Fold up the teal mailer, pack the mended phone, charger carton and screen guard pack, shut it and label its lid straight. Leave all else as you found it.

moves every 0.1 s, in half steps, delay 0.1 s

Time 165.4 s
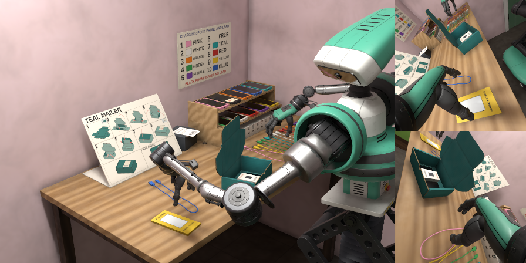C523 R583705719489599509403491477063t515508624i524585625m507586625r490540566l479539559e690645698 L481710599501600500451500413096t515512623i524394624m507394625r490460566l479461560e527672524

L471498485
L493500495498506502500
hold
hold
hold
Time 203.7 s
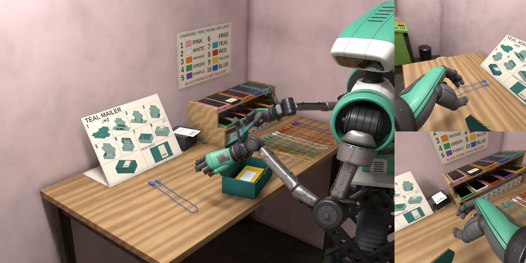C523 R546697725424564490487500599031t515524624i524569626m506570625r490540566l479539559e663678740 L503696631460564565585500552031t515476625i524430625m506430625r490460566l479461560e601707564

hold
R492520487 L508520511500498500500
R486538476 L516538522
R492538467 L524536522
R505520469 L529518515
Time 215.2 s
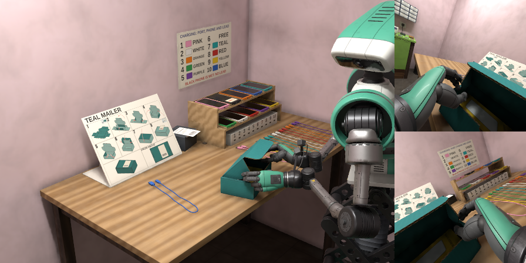C523 R562716686407536507496471596020t514530624i520563625m506565625r490541562l478540555e658695723 L544715644434536566575528560018t517467623i524428626m507441623r490457556l478458551e617704545

R532486495i503501500r500500502e530502499 L525486481i499502500m500501500
R544476498500496498500r500500502l501500502e546496508 L531478468498504500500
R546472508501492496500 L523474459496510499500i500503500
R531476525502482489500r500500501l500500502 L499476460491518493500m500498500r500500501l500500501
R507482543503474483500l500500502 L470480465486524490500t499502501i501504500m500496501r500500503l501502503
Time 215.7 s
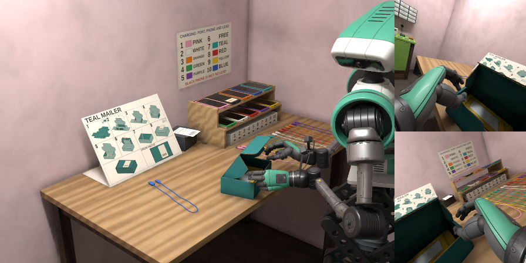C523 R570712686408539503491471595021t515529625i524565625m507565625r490541565l479540558e667691728 L549711637437538568578529556016t517467623i523430626m507441623r490457556l478458551e617697534

R492486558503468479500 L450484468482530489500t498503501i501505500m500495502r500501504l500501503e433426428
R486486561503466479500 L442484469480534487500t498503501r500502506l501502505
R486484557504466479500t500495499i500505500m500505500 L444484469480534487500t499508501i500496500m500492501r500501504l500500503
R486480551506466479500t500490499i500510500m500510500 L447484473480534489500t500513500i500490499m500488500r500499503l500500503
R481474542508468478500t500491500 L452484482479532494500t500517500i500485500m500484500r500500502l500500502
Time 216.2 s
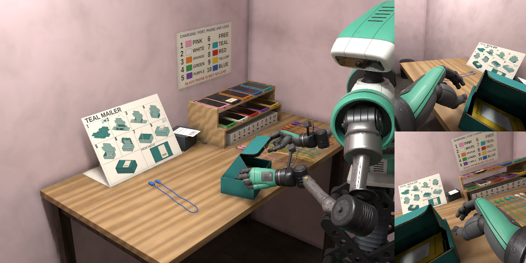C523 R568709699418555481461473588026t515526624i524568625m507567625r490541566l478540559e676667745 L538708630462554575592527528026t515473625i524432626m507433625r490459562l478460557e599676518

R474464527512468478500m500506500 L457488495478532500500t500518500i500483500m500483500r500500502
R468458514516470477500 L462490504476532502500t500517500i500484500m500483500
R466456504521470478500 L465492508476532504500r500500502l501500501
R465454500521472480500 L467490510477532506500r500501501
R465454500521472478500 L468492512475532506500r500501501
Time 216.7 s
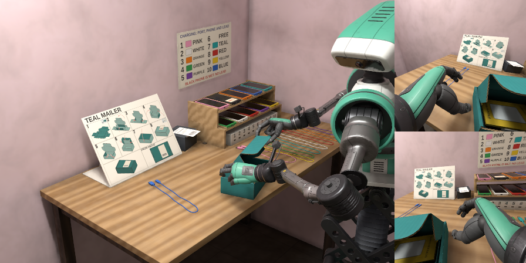C523 R562701703438572470435473571041t514519625i524575625m507575625r490541566l478540559e675655749 L529706630482569570595530495073t515497625i524409626m507409625r490459565l479460559e589663516

R465454500521472478500 L468490512475532506500
R464456500521470478500 L468490512477532506500
R464454492521472478500 L468490512477532506500
R464454482521474478500 L468490514477532506500
R466456455524480474500e406502498 L468490514477532506500
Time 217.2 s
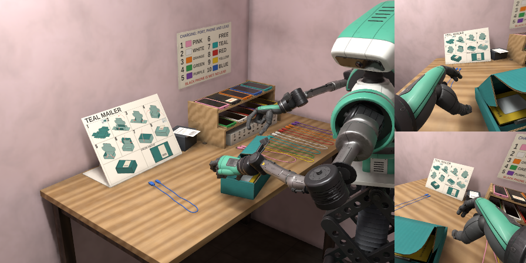C523 R554690703460587472416477548042t514519625i524575625m507575625r490541566l478540559e665653750 L522704633496582557587531462075t515498625i524409625m507408625r490460566l479460559e580657520

R469460426525490471500 L468492514475532506500
R473462399527496471500 L468492514475532506500
R475466389528502473500 L470492515477532506500
R478466382528504473500e330486422 L475494519479534506500
R478466382528504473500e339470404 L482496525481536505500
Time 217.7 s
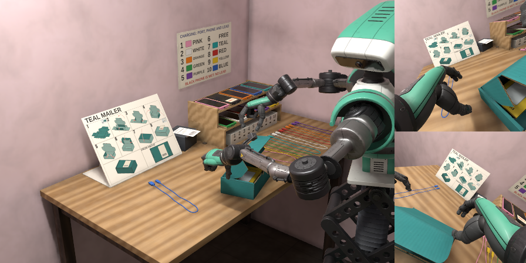C523 R547681683484598490409489540042t514519625i524575625m507575625r490541566l478540559e627654740 L514703636504592539571525434075t515498625i524409625m507408625r490460566l479460559e570655528

R484472407523504478500e382468415 L492500534483538507500
R492486451 L499504541485538507500
L502506546489538506500
L505508550489538506500
L505508550491540506500
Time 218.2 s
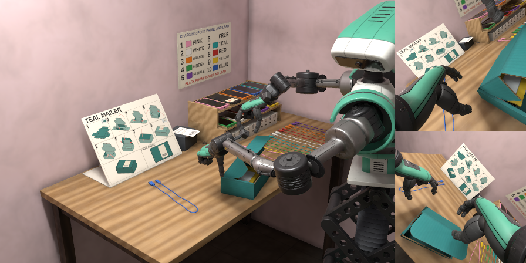C523 R544676668496600502409495541042t514519625i524575625m507575625r490541566l478540559e612650728 L513704645510596524544518412075t515498625i524409625m507408625r490460566l479460559e562659541

L505508550491540506500
R500500498 L504508548491538506500e471504566
L504508548491538506500e473500570
L506510548489538506500
L507508550491540506500
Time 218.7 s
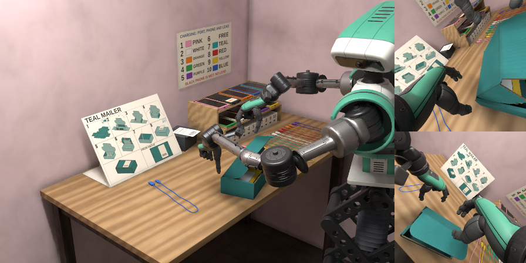C523 R544676668496600502409495541042t514519625i524575625m507575625r490541566l478540559e612650728 L514707657511599513511511401075t515498625i524409625m507408625r490460566l479460559e555660558

L507508550491540508500
L506508548491540506500
L508514547489538506500
L512526549491536506500
L518542544493526505500
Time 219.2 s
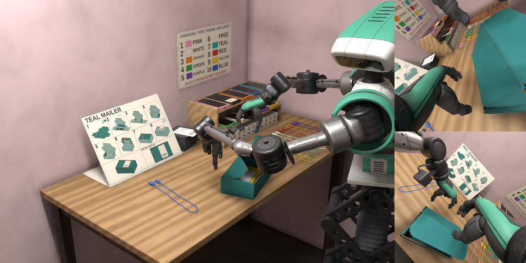C523 R544676668496600502409495541042t514519625i524575625m507575625r490541566l478540559e612650728 L516710668508600501476502403075t515498625i524409625m507408625r490460566l479460559e552660580

L525556530496514503500
L523552516
L513530506
L502508502500500502500
hold
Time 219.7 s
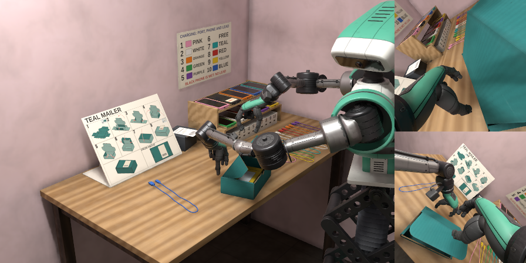C523 R544676668496600502409495541042t514519625i524575625m507575625r490541566l478540559e612650728 L520720674507600498467500405075t515498625i524409625m507408625r490460566l479460559e554663586

hold
R502538498499502494500 L509502492
R503572493496504490500 L517504483
R505576493497504492500 L523508478e497504462
R505552495 L521508480500500498500e497500470
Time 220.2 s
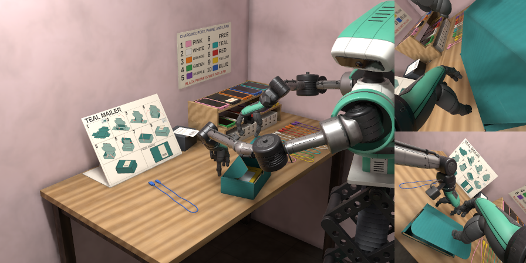C523 R545686667500600500409500542042t514519625i524575625m507575625r490541566l478540559e613655728 L522720672506600497467500406075t515498625i524409625m507408625r490460566l479460559e554664581

R506540497 L514504487
R504540499t501500500
R498542502 L502500500
R492540503500500502500e504510501
R494542503503500508500t501504499
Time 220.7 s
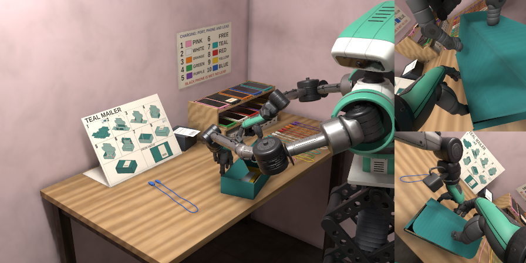C523 R546696667500600500410500543046t514514625i524575625m507575625r490541566l478540559e614659728 L525721670507600497467500406075t514498625i524409625m507408625r490460566l479460559e554664578

R500542500507500515500t501506499
R506544499510502521500t502509499
R508542497512502524500t502512499 Lt503500500
R511538496513502528500t503514499
R513536496516500532500t503514499 Lt504500500
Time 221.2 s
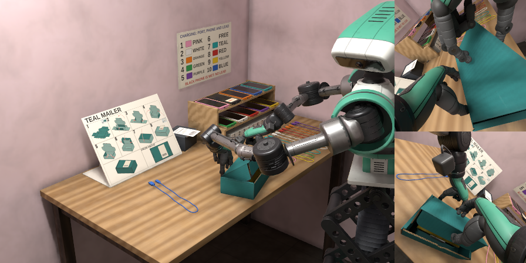C523 R547705666486599507411485542048t514513624i524575625m507575625r490541566l478540559e616664728 L524721670507600497467500406075t513498624i523409625m507408625r490460566l479460559e554664578

R515532495516500536500t502512500 Li501499500
R515534493516500536500t501505500m500499500e502520489
R515534493516502532500t500504500i500496500m500495499r500500499l501500499e500518486 Lt504500500
R513534494513502528500t500507499i499493499m499492498r500500497l501500497
R510522496507500517500t500506499i499494499m499493498 Lt504501500
